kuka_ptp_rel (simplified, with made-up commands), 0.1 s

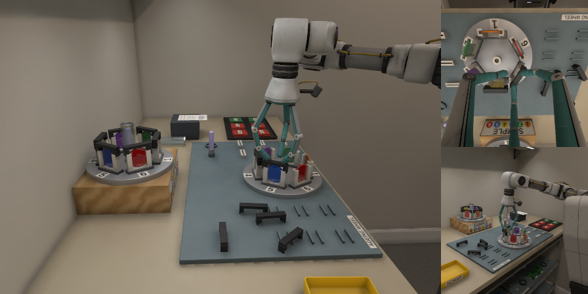R joints 99 47 -79 125 96 -99 17, 521 -139 104, 2 1 -100, 48 88 2, 35, tips 0 -24 199, 21 11 197, -21 11 198. Torso joints 238. Base. Camera 679 570 414, -2 -93 -37, -100 2 0

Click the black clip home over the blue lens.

PTP_REL {A1 0.88, A2 -0.09, A3 0.71, A4 -0.16, A5 1.23, A6 -0.78, A7 0.13}
GRIP(37.2)
SET_middle({middle_x 0.1, middle_y 0.9, middle_z 0.4})
